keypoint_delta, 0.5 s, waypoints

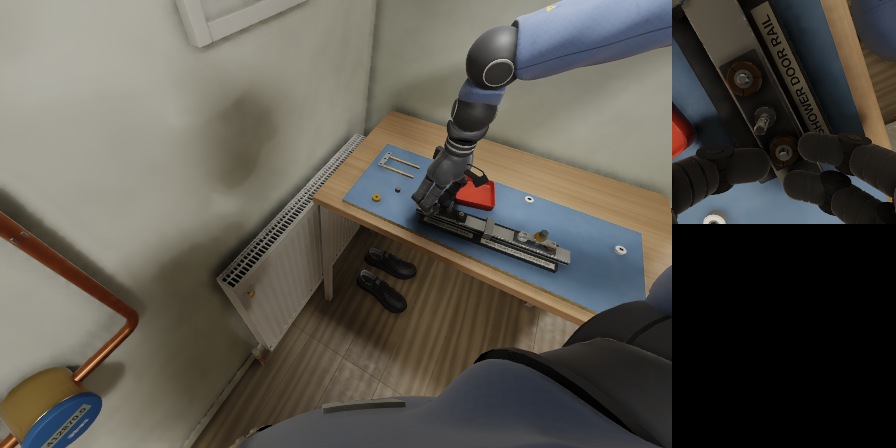R 260 555 502, 0 100 0, -84 0 -54, 14, tips 0 -22 158, 15 19 160, -15 11 160. Base. Camera 607, 1 78 62, 100 -1 0

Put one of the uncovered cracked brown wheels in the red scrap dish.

R500500500492500495508500505t500505500i500496500m500496500 B500500500
